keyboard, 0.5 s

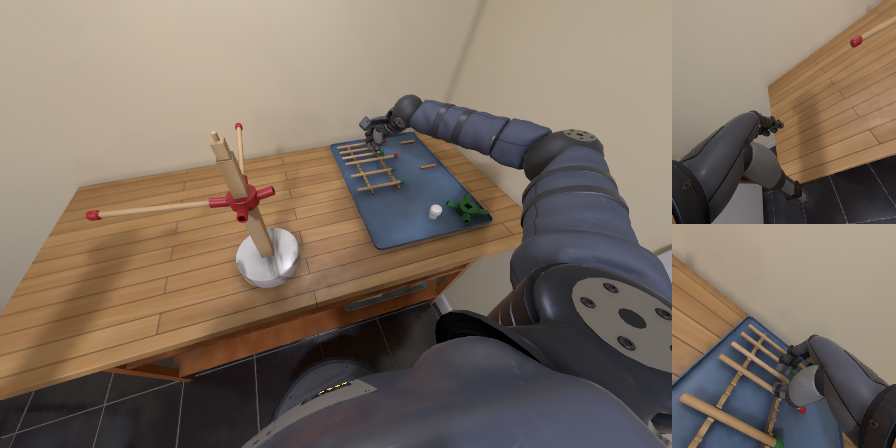R 126 433 676, -2 99 16, -30 -15 94, 15, tips 15 31 124, 23 62 125, 6 62 125, -10 40 66, -21 39 60. L -519 271 48, 0 100 0, 42 0 -91, 96, tips 15 12 123, 21 -106 124, 4 -106 125, -13 -107 122, -28 -104 102. Base. Camera 505, 0 78 62, 100 0 0

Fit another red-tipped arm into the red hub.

R> d1 f7 w1 e2 j1
